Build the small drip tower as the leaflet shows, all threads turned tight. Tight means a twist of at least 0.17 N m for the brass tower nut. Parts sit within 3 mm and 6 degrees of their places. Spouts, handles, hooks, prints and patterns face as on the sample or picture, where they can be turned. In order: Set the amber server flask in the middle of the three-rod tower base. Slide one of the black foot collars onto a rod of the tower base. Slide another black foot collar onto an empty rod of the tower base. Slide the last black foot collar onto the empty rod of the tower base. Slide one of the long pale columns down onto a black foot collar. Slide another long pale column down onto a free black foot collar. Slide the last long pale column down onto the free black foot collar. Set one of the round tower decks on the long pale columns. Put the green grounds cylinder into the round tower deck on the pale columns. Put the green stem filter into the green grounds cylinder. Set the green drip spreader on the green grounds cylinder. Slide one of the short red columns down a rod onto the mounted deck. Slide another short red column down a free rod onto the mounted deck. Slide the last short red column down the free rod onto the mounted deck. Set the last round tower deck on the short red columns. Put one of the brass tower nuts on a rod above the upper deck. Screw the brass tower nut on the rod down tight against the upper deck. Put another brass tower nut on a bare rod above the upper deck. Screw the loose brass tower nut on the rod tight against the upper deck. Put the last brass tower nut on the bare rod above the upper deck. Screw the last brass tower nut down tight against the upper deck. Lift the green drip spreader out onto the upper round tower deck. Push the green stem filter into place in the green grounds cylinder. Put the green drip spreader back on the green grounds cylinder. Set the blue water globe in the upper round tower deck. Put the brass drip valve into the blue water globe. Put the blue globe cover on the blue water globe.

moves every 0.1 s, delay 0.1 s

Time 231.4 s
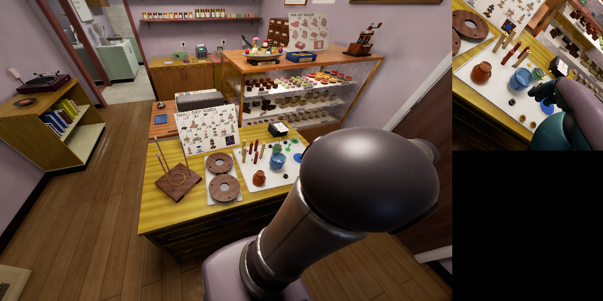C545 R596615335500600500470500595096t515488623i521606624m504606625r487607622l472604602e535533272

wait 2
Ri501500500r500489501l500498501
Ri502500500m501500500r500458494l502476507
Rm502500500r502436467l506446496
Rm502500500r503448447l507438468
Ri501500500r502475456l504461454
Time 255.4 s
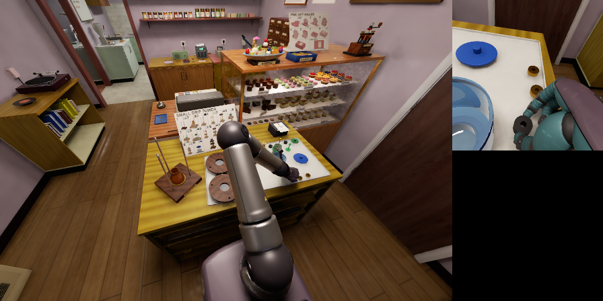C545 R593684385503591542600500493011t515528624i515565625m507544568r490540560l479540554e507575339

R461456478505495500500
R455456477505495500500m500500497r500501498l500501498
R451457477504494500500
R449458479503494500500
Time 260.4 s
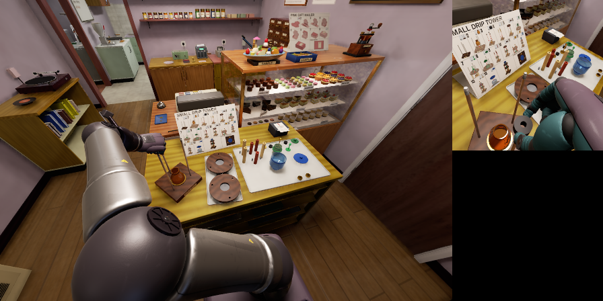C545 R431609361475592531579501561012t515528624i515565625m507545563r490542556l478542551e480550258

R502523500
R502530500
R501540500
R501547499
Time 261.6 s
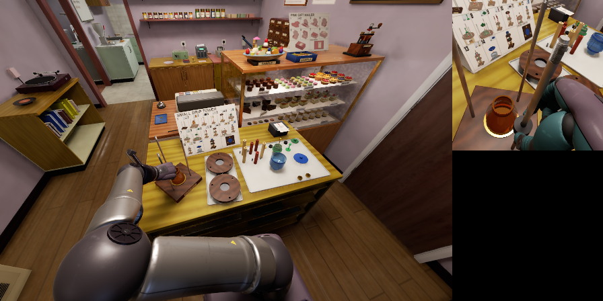C545 R431653361475592531579501561012t515528624i515565625m507545563r490542556l478542551e464565259

R502554499
R502553499
R502546500
R501539500t500517495i503482494r500501499
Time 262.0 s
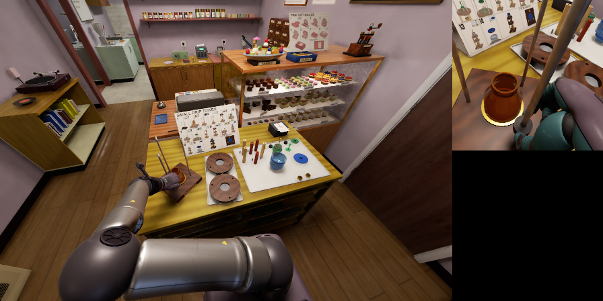C545 R431674361475592530579501561012t515528624i515565625m507545563r490542556l478542551e454578261

R501527500
R501517499t500513496i502487496r500501500
R501507499t501504499i501496499r500500501
Rt501499500i500501500
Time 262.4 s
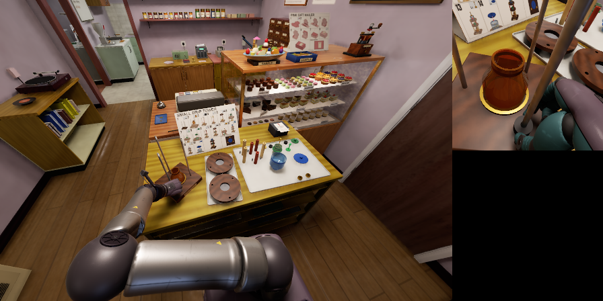C545 R431683361475592530579501561012t514528624i515565625m507545563r490543556l478542551e452583262

R501500499t501497500i500503500r500499500
Rt501495500i500505500
Rt500492500i500508500m500499505r500498504l500498503
Rt500495500i500506500m500499506r500499504l500499504
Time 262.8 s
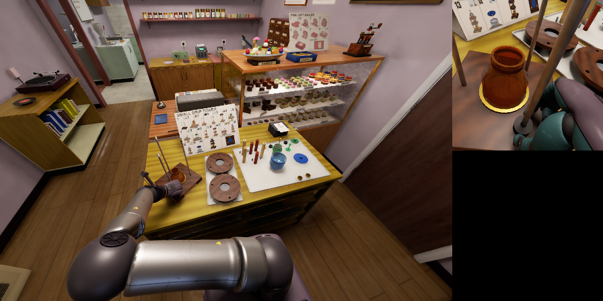C545 R431684361475592530579501561017t515525624i515568625m507545563r490542556l478542551e452583262

Ri500503500m500500506l501498506
Rm499500506r500500506l501499502
Rm499499505l501498503
Rl501499503
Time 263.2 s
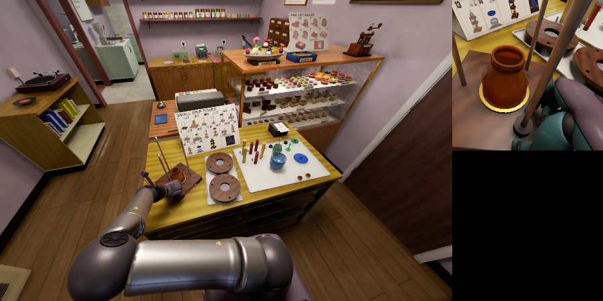C545 R431684361475592530579501561024t515520624i515574625m507544570r490541561l478540556e452583262

Rm500500502r500500502
Rl500500502
hold
hold
R503493498500499500500
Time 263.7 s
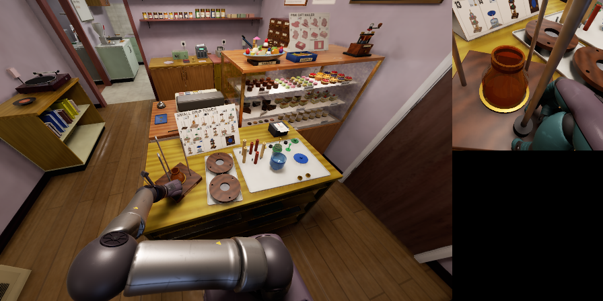C545 R431684361475592530579501561024t515520624i515574626m506544574r490540566l479539559e452583262

R505485496499498499500i500499500
R508473493498494498500t500505499i500494499
R510464492497490497500t500501500i500499500
R512455492496485496500t501507499i501493499m500500499r500500499
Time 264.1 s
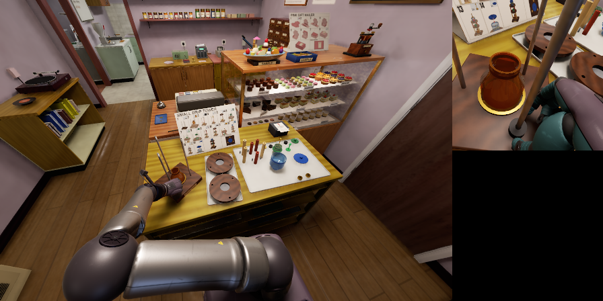C545 R433679359475593528577501564021t515522624i515571625m506544574r490540566l478539559e454580261

R512449493496481496500t500499500i500501500m500500501r500500501
R512446496496478495500
R511445499496477495500t500497501m500500501r500500501
R510445503497477495500
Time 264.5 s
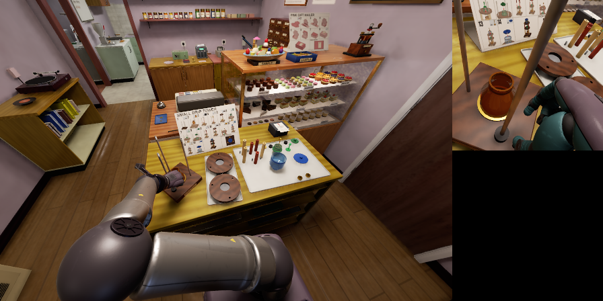C545 R436662357475595518561501579020t515522624i515571625m506544575r490540566l478539559e465563260

R510446505498477496500
R510447508499477497500
R510447509499476498500
R510448511499476498500
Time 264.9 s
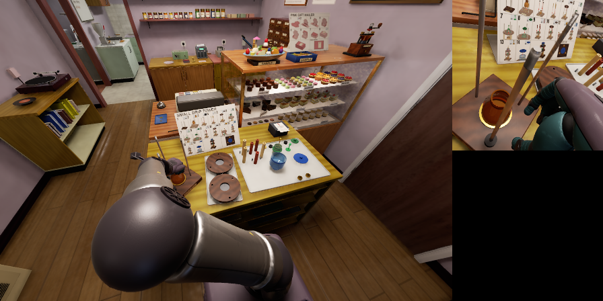C545 R439644358476597509537501593021t515521625i515572625m506544575r490540566l478539559e482548264

R510449512500476499500
R510450514500476499500
R511451515500476500500
R513452516500476501500
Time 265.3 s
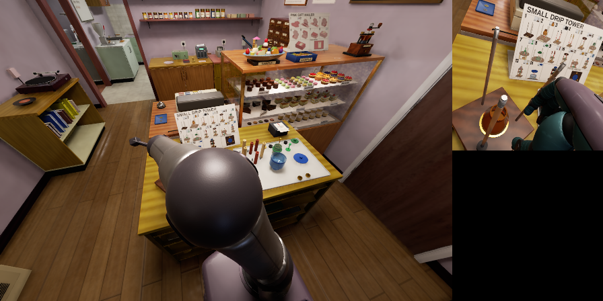C545 R442627362476597501510501600021t515521625i515572625m506544575r490540566l478539559e500538270

R515453517501476502500
R519456517501476502500
R522460518500476502500
R527468519500476502500
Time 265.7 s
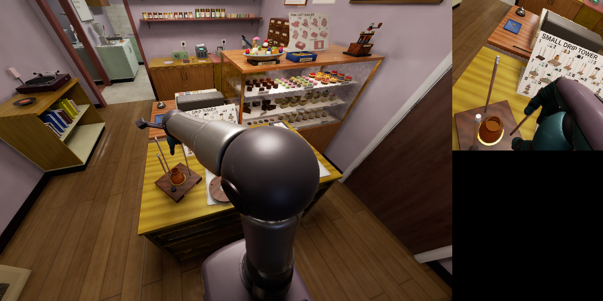C545 R446612368475597494482501598021t515521625i515572625m506544575r490540566l478539559e514535275

R531476520499475503500
R534490519499475503500
R535503519499475504500
R534517517499476504500
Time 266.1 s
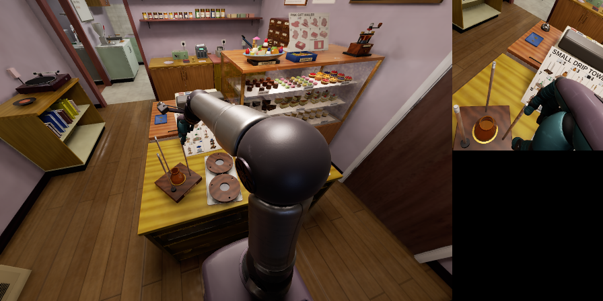C545 R458605375475596485452502588021t515521625i515572625m506544575r490540566l478539559e518535281

R533526517499476504500
R530533515498476504500
R527537515498476504500
R524539514497476504500
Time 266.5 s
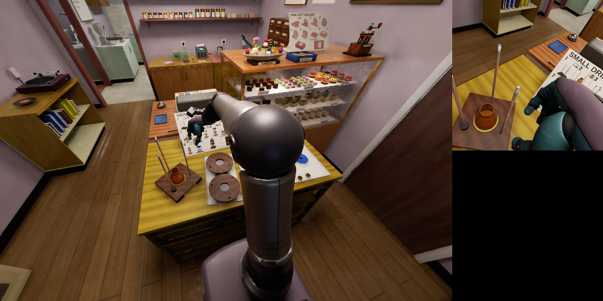C545 R467614380476594477432501574021t515521625i515572625m506544575r490540566l478539559e517537289

R523540514497476504500
R522540515496476503500
R522540517496477503500
R522539519495477503500
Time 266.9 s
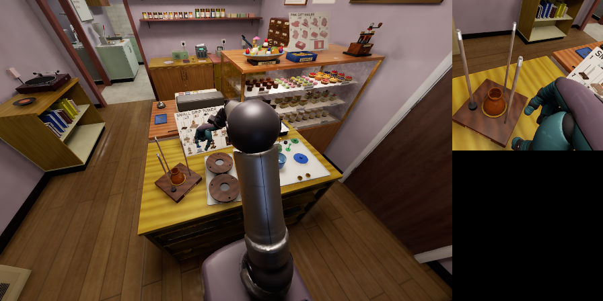C545 R475629385481592466413501549021t515521625i515572625m506544575r490540566l478539559e515546312

R523537520495477502500
R524532521495478502500e502544554
R523526522496479502500
R521518520497483501500
